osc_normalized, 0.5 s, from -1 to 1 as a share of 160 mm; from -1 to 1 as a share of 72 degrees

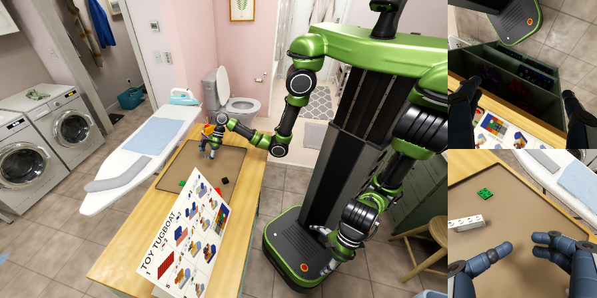R 457 -507 101, 55 -36 -76, -16 -93 33, 27, tips 0 -23 129, 12 21 131, -12 22 131. L 360 211 105, 4 -40 -92, 56 77 -31, 126, tips 0 75 145, 12 -74 147, -12 -74 147. Base. Camera 787 325 880, -37 -66 -65, -84 54 -6

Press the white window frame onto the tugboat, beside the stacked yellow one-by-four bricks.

[0.175, 0.214, -0.123, 0.364, 0.217, -0.384, 0.57, 0.000, 0.000, 0.000, 0.000, 0.000, 0.000, 0.000, 0.000, 0.000, 0.000, 0.000, 0.000, 0.000, 0.000, 0.000, -1.00, 0.000, 0.000, 0.000, 0.000, 0.000, 0.000, 0.000, 0.000, 0.000, 0.000, 0.000, 0.000]
